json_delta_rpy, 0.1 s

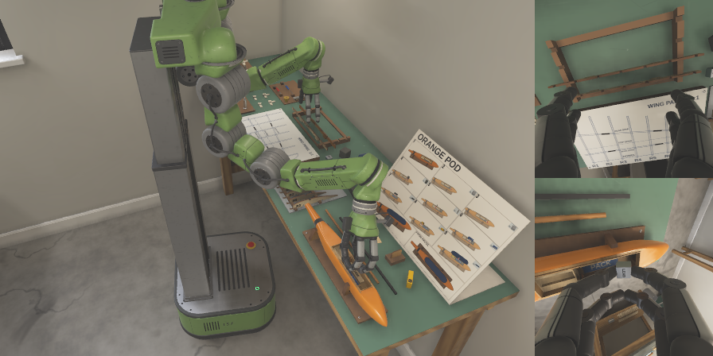R 374 -589 105, -16 -45 -88, 21 -89 41, 16, tips 18 -15 147, 18 16 146, -18 7 143, -18 -6 143. L 418 189 104, 0 0 -100, 0 -100 0, 126, tips 18 74 147, 18 -74 147, -18 -74 147, -18 74 147. Base. Camera 68 -1234 998, 9 75 -65, 99 -14 -2

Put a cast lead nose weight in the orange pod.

{"right": {"position": {"x": -0.4, "y": -2.7, "z": -0.7}, "grip": 0.01}}
